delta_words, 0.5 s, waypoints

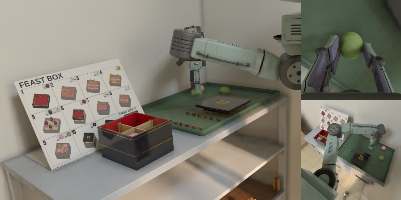R 175 392 1499, 0 100 0, 3 0 -100, 42. Base. Camera 458, -3 28 96, 100 10 0

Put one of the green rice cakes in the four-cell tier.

R left 17 up 94 near 43 ccw 16 close 2 B500500500
